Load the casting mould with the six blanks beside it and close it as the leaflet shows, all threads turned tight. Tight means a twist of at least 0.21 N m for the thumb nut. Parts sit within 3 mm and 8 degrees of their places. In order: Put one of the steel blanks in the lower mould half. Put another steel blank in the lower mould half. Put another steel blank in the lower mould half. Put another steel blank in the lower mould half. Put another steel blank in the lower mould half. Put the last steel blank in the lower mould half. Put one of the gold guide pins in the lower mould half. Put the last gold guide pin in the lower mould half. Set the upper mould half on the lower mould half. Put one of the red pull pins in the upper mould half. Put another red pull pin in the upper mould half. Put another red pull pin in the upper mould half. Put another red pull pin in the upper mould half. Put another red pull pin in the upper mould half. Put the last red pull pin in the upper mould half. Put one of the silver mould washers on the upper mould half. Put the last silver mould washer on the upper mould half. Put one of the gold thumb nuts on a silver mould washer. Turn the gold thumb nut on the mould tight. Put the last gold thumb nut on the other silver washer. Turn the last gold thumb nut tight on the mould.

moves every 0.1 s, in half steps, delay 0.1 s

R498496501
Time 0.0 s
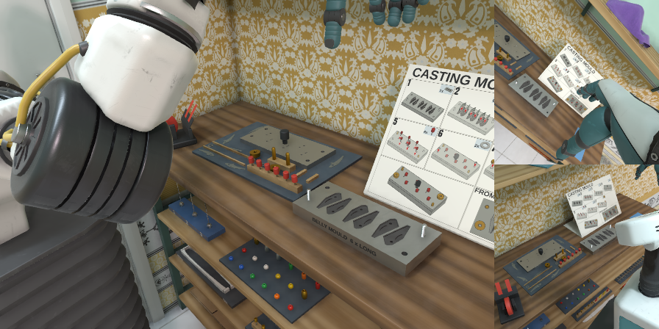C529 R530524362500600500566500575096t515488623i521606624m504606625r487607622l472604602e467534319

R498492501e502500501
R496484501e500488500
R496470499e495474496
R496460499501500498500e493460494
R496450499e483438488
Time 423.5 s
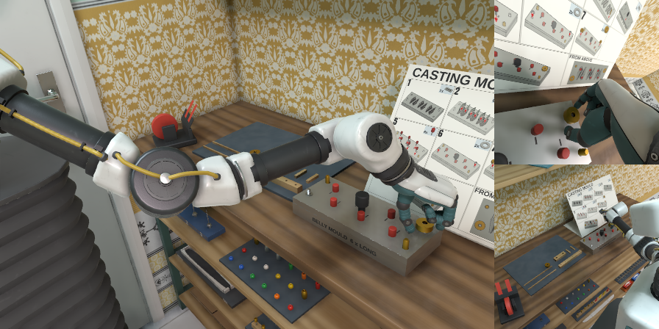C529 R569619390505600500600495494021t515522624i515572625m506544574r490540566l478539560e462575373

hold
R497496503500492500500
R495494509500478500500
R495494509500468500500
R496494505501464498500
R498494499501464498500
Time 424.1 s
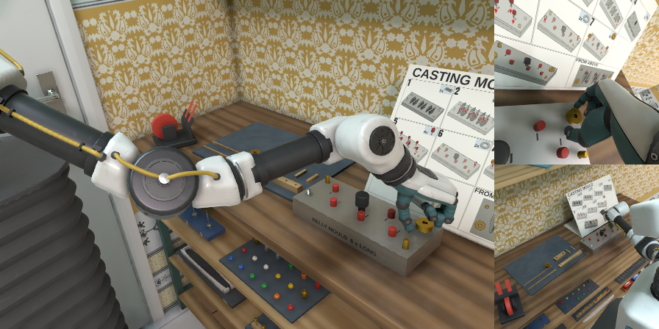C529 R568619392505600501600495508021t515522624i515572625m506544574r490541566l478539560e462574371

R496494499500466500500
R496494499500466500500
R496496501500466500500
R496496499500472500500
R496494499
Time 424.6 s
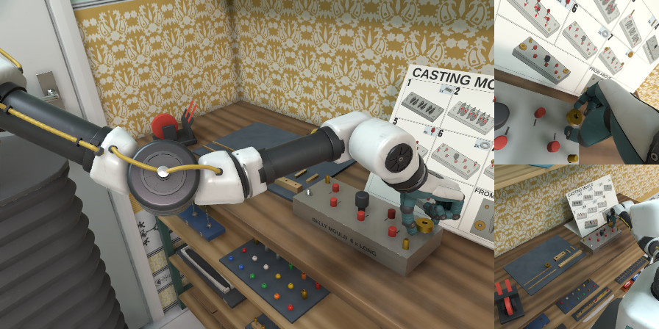C529 R569619392505600503591495540021t515522624i515572625m506544574r490541566l478539560e465570369

hold
hold
Rt500505500i500496500
hold
Rt500505500i500496500
Rt500504500i500496500
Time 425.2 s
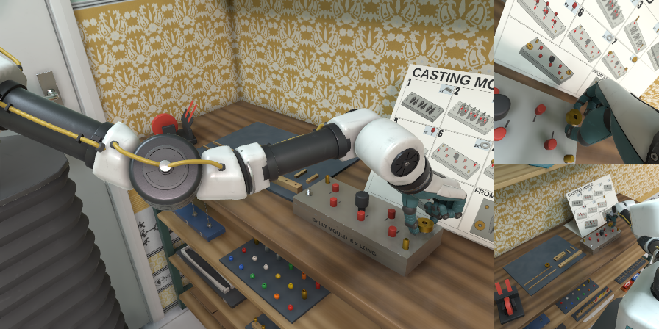C529 R569619392504600503589495545016t515525624i515569625m506544574r490541566l478539560e466568369

Rt500499500i500496500
Ri500496500
Rt500508498i500494498
Rt501521494i502482494m500500497r500500498l501501498
Rt503532488i505472488r500500497
Rt504533487i506470487m500500497r500500497l501500497
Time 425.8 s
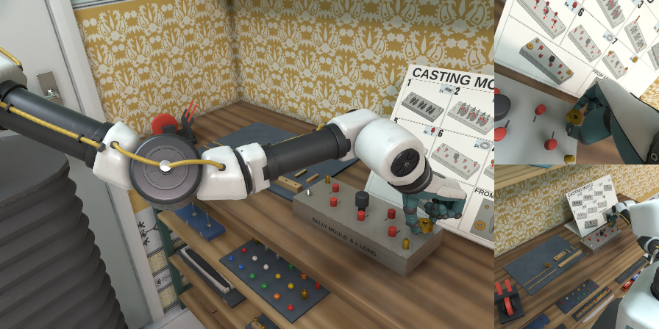C529 R569619392504600503589495545012t515527624i515565625m506544574r490541565l479539559e466568369

Rt504533487m500500497r500500497l500500497
Ri506470487m500500497r500500497
Rm500500497r500500497l500500498
Rm500500497r500500497l501501498
hold
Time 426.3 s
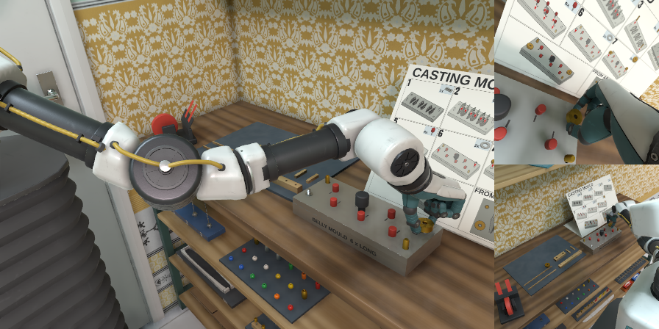C529 R569619392504600503589495545011t515528624i515565625m506544568r490540560l479540555e466568369

R496494499500502500500m500500497r500501497l500501498
R496494501500512500500
R496494501501522498500m500500497l500501498
R496494499501526498500
R496494499500528500500t507533487m500501498r500501499l500501499
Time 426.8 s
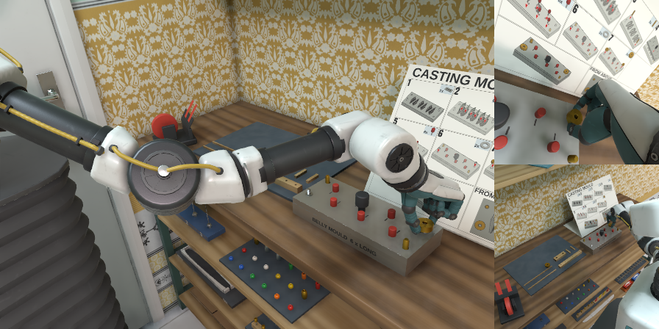C529 R568619392505600503593495536011t512528624i515565625m507544564r490541557l479541552e465570369

R496494499500530500500
R497494497500530500500
R497494497500528500500
R497494497500528500500t513533486r499501500
R495494494499522498500
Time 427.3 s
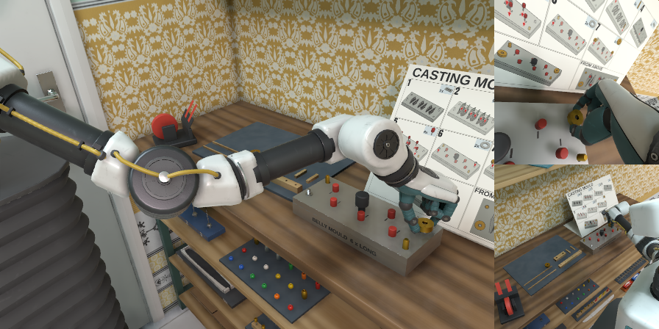C529 R569619393505600502599495511011t507529623i515564625m507545562r490542556l478542551e463573371

R495494494498516499500t516533486i505471487
R495494494500512500500
R496494499500500500500t518533486
hold
hold
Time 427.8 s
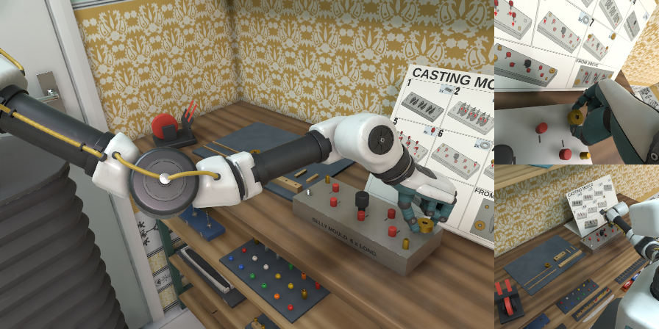C529 R569619392505600502600495504010t507529623i517564625m507545562r490543556l478542551e462575372

Rt518533486
hold
Rt515529489i502474489
Rt508513497i500489497
R496496501t500499500i499501500
Rt499497500i498503500
Rt500496500i499504500
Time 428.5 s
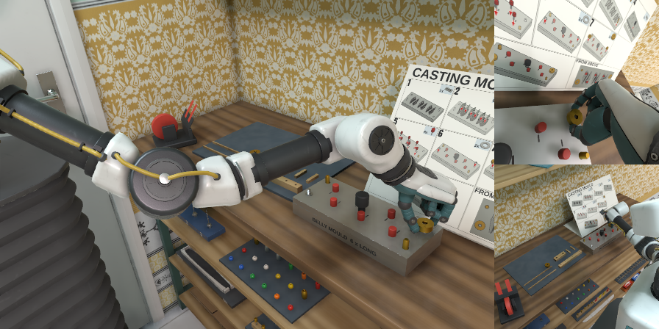C529 R569619392505600501600495504012t507528624i518565625m507545562r490543556l478542551e462574372

R496496499500500500500t504491500i498508500m500499504r500499502l501498502
Rt507493501i498508500m500499506r500498506l500499503
Rt506497501i498503500m500500507r500500505l501498505
Ri499499500m500500506r500499503l500499504
Rt502501500m500500505r500500502
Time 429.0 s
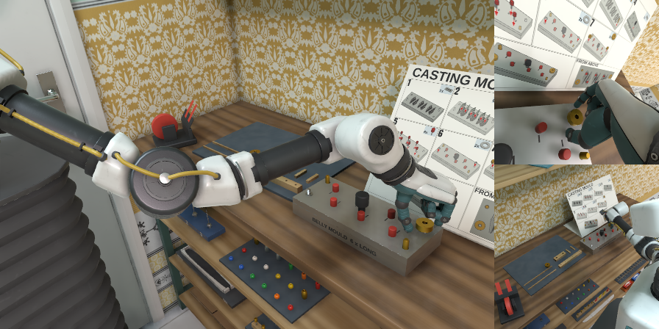C529 R569619392505600501600495504025t513519624i516574625m507544568r490541561l478540554e462574372

Rm500500504r500500502l500500502
Rr500500502
Rr500500502l501500502
Rr500500502
hold
R496494501r500499501l500499501
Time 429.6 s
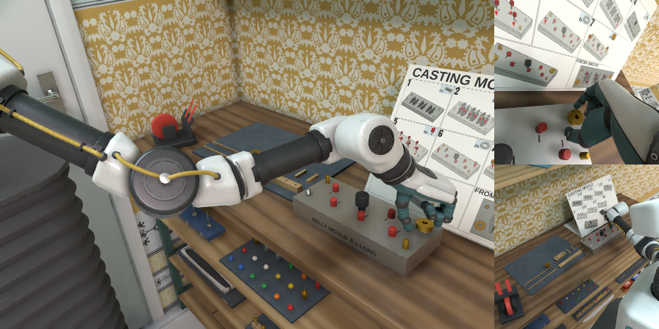C529 R569619392505600501600495504023t514520624i515573625m507544574r490541564l479540559e462574372

R495494503
R497496503
hold
hold
hold
